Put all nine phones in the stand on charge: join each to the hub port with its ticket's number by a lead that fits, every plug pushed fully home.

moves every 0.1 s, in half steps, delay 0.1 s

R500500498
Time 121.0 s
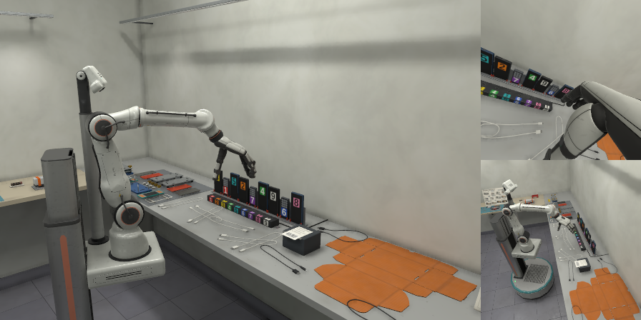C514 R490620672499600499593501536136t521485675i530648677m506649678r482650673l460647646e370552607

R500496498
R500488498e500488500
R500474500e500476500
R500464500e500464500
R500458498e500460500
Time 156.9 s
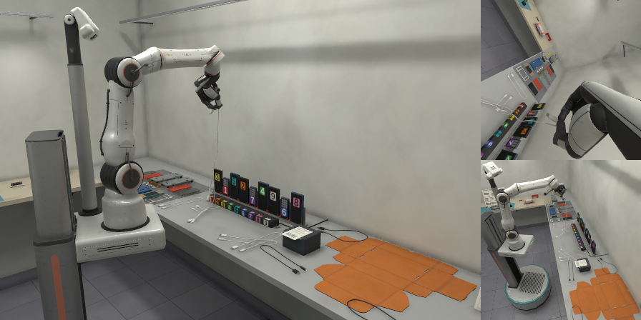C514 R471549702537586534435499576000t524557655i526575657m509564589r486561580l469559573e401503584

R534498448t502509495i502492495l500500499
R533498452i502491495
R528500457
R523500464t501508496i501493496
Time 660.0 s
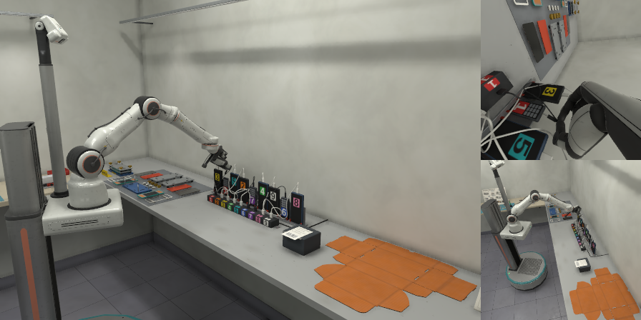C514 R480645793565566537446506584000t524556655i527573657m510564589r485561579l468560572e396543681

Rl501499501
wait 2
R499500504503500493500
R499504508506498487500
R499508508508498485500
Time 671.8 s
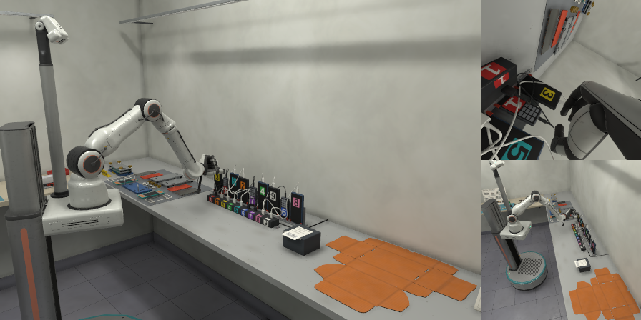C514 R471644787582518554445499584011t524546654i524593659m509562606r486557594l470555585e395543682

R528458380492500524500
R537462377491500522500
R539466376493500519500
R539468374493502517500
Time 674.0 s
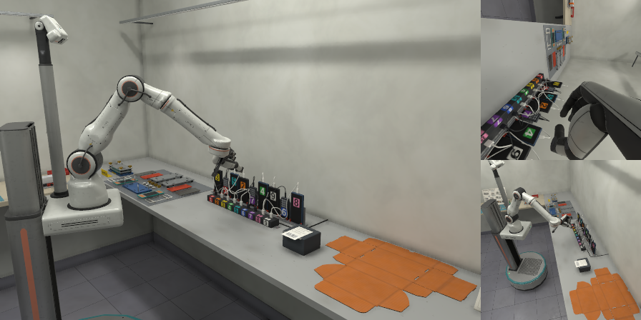C514 R494621700563557553436500576008t524546654i525588657m509562606r486557594l470555585e393519634

R518512522505500495500t500501499i500497499m500500499r500500499l500501499
R530522534509500493500t501500500i500498500m499500500r501500500
R540526546512500488500t500501500i500499500r500500499
R550534559516498483500t501504499i501496498m500500497r500500498l500500498
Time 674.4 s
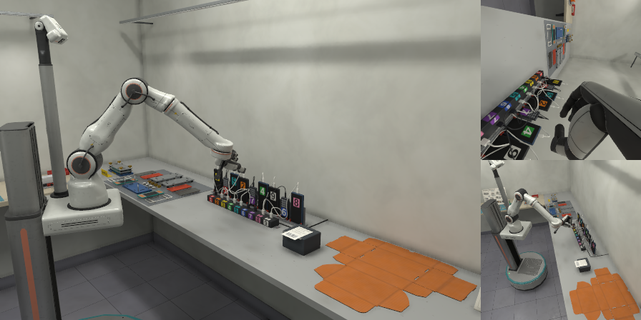C514 R498623704564553555435499576007t524546654i525587656m509561605r486557593l470556584e398522635

R557538568517498481500t500500501i500499500m500501500r499500500l500500501
R560542570519500479500t500502499i500497499m500500499r500500499l501500500
R555538566519500477500t500500501i500500501m500500502r500500502l501500501
R545532554515500479500t500502499i500498499m500500501r500500501
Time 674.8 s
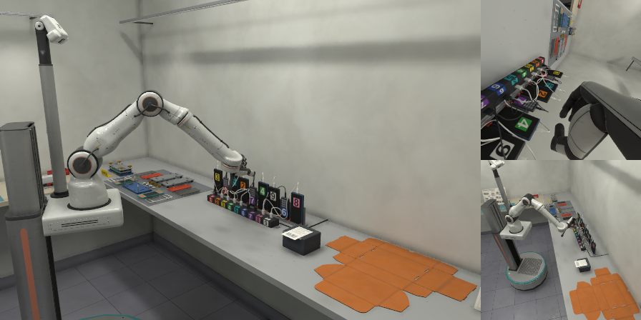C514 R511631719569538561434498575005t525548654i525585656m509562604r486557593l470556584e411536641

R535526541513500482500t500500501i500500501m500501502
R522514525510500486500
R513508516507500491500
R505502507
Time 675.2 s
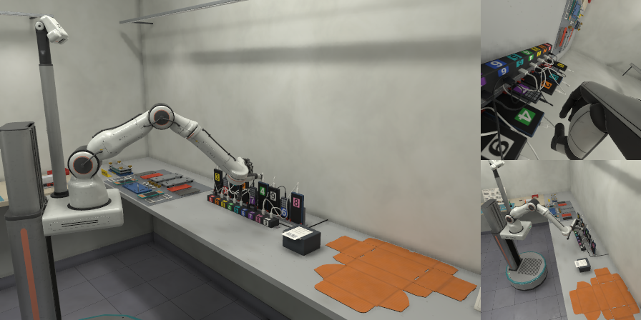C514 R519636729573524564434499575004t525548654i525585657m509562605r486557594l470556584e418549646

R500500502
R500498500
R500498500500500498500
hold
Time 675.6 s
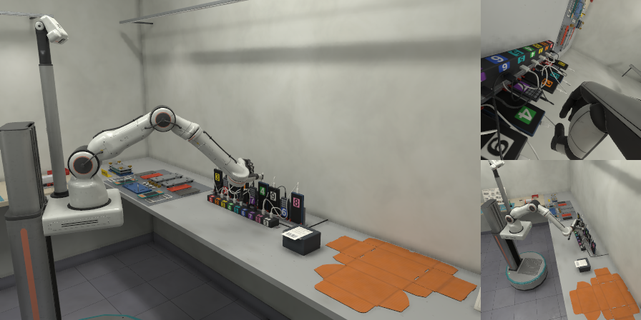C514 R520637730573521564434500575005t525548655i525586657m509562606r486557594l470556584e419550646

hold
hold
R505500503
R511500508
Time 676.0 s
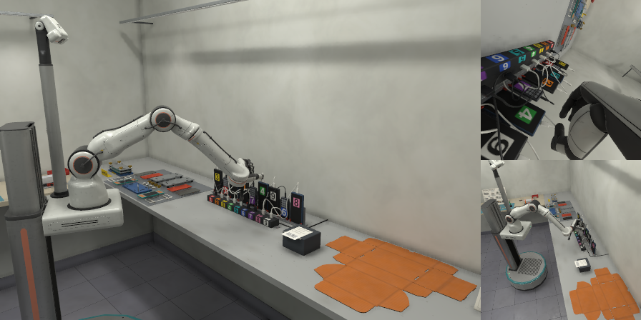C514 R521637730574521564434500575005t525548655i525586657m509562606r486557594l470556584e419550646

R516502512
R518504513
R521504515502502500500
R519504515
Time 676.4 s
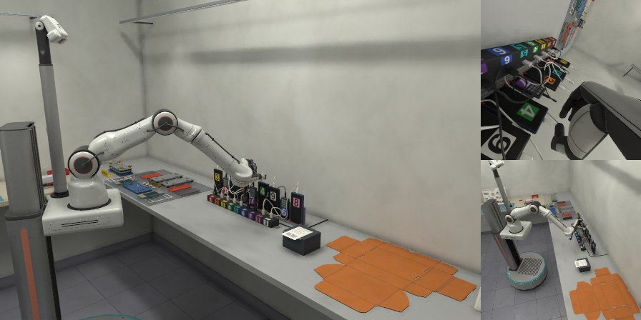C514 R525638733574521564434500575005t525548655i525586657m509562606r486557594l470556584e421554648

R516502514
R512502512
R507498505
R500498500
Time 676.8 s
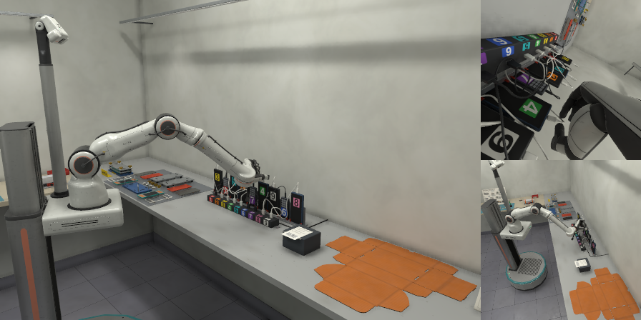C514 R528639736574521564434500575005t525548655i525586657m509562606r486557594l470556584e422559649

hold
hold
R500498500t500503500i500497500
Rt500505500i500495500
R500498500i501494500
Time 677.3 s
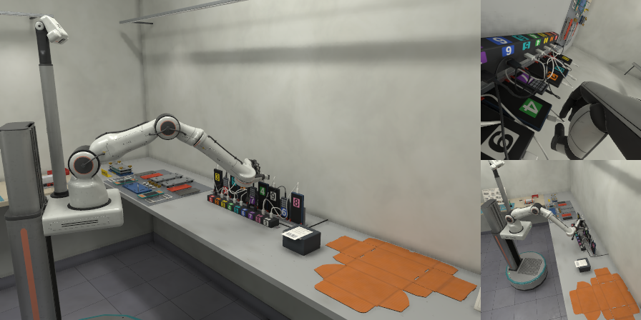C514 R528639736574520564435500576003t525549655i525585657m509562606r486557594l470556584e423559650

Rt500504500i501494500
Rt500503500i501494500
Rt500503500i500494500
Rt500504500i500496499
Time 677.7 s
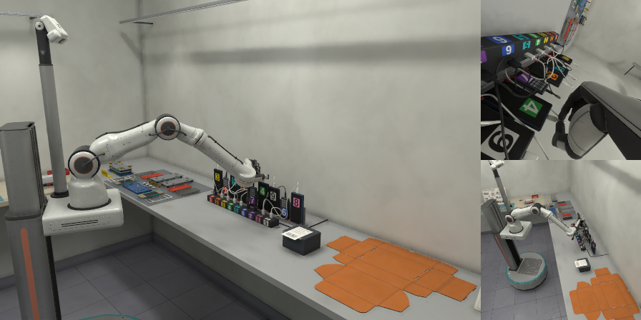C514 R529639736574521564435500576000t525554655i527578657m509562606r486557594l470556584e423560650

Rt500504500i500499499
Rt500501499i501497498
Rt500504497i501493497m500500497r500500497l500500498
Ri501493497m500499495r500500496l500500496
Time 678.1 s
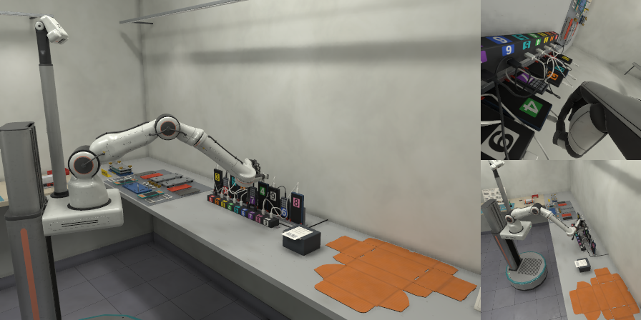C514 R529639736574521564435500576000t525557655i527575657m509562606r486557594l470556584e423559650

R499500496498498500500t501506497i501493497r500500496
R499504496i501493496m500500495r500500496l501501496
R499508496t501507496m500500495r500500496l501501497
R499512496t501508496i501492496m500500496r500501496l501501497
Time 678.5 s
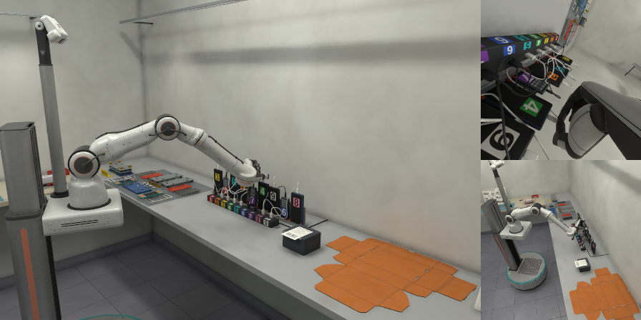C514 R529639736573521565434501575000t524556655i527573657m509562600r486557589l470556580e423560649

R499516494i502492495m500500496r500501496l500501497
R497522496t502509495i502491495m500500496r500501496l500501497
R497524496m500500496r500501497l500501497
R497528496m500501496r499501497l500501497
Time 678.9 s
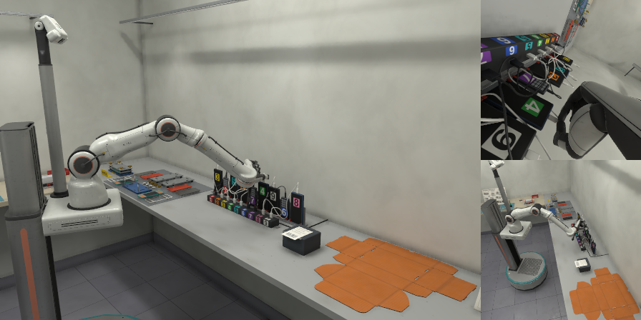C514 R529640736573520565434501575000t523556655i527574657m509562594r486558583l470558576e423561649

hold
Rm500502498r499502498
R498522498
R498514498
